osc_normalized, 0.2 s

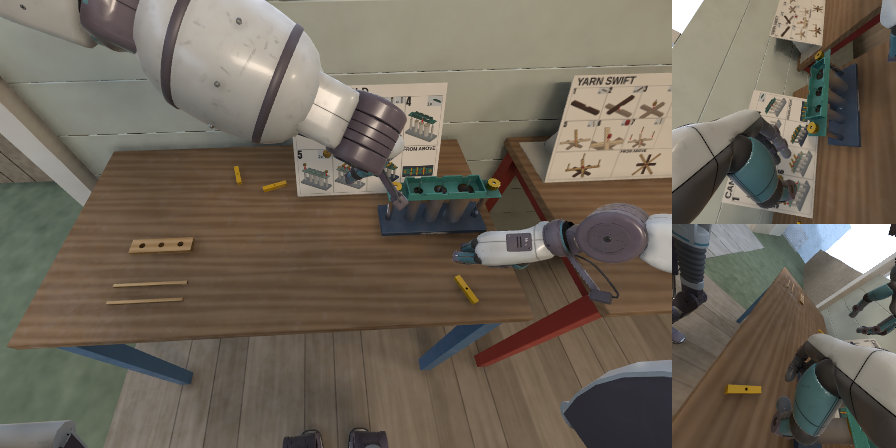R 405 -344 90, 30 -5 -95, 18 98 1, 15, tips 24 33 133, 26 83 135, 8 54 93. L 556 -80 242, 33 33 -88, -70 71 0, 36, tips 22 -30 153, 34 -86 154, 9 -86 154. Base. Head -3 55. Camera 104 -4 694, 57 -3 -82, -5 -100 0

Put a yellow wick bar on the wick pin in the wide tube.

[-0.041, 0.013, -0.102, 0.002, -0.041, 0.231, 0.74, 0.000, 0.000, 0.000, 0.000, 0.000, 0.000, 0.000, 0.000, 0.000, 0.000, 0.000, 0.000, 0.000, 0.000, 0.000, 0.39, 0.000, 0.000, 0.000, 0.000, 0.000, 0.000, 0.000, 0.000, 0.000, 0.000, 0.000, 0.000, 0.000, 0.000]
